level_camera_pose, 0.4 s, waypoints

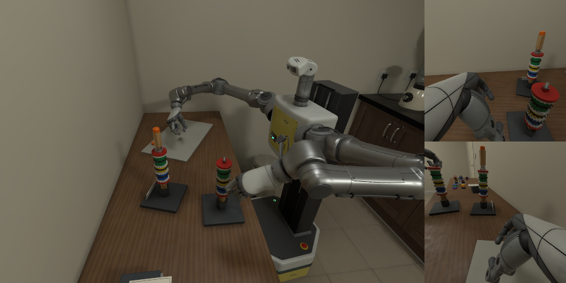R -162 592 1060, 42 87 -27, -54 0 -84, 17, tips 16 27 122, 17 74 124, 7 47 80, -11 43 72. L 98 479 499, -19 87 46, 92 0 38, 32, tips 14 -17 123, 16 -84 124, 7 -47 80, -11 -43 71. Base. Camera 710, 1 52 85, 100 -2 0
R459648515542587473446500416017t500500500i500500500m500500500r500500500 L524620375481587546592500538032t500500500i500500500m500500500r500500500 B500500500

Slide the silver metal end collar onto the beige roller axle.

R451664542540587470440500420017i500500499 L525620375481587546592500538031t500501500i500500499
